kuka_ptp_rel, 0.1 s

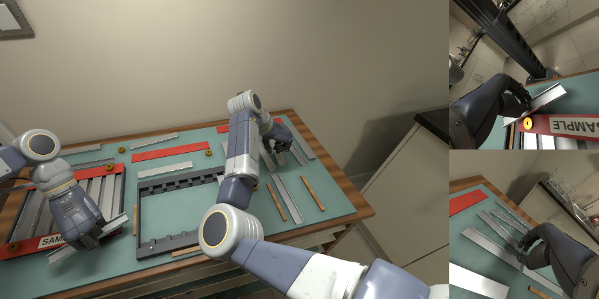R joints -39 63 57 61 -86 -86 66, 599 -206 936, 0 -4 -100, 22 -98 4, 10, tips 15 34 124, 24 59 126, 6 59 125, -10 40 66, -21 39 60. L joints 65 90 -104 91 122 -96 -123, 339 295 940, -1 -1 -100, 83 55 -1, 0, tips 15 -40 124, 24 -53 125, 7 -53 125, -10 -42 56, -22 -42 51. Torso joints 596. Base. Camera 115 -4 1458, 69 -6 -72, -8 -100 0

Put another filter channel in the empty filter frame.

R: PTP_REL {A1 4.39, A2 1.78, A3 -0.18, A4 -3.98, A5 0.20, A6 1.88, A7 -0.76}
R: GRIP(9.9)
L: PTP_REL {A1 0.05, A2 -0.12, A3 0.38, A4 0.16, A5 1.66, A6 3.96, A7 6.52}
SET_torso({t1 -1.8})
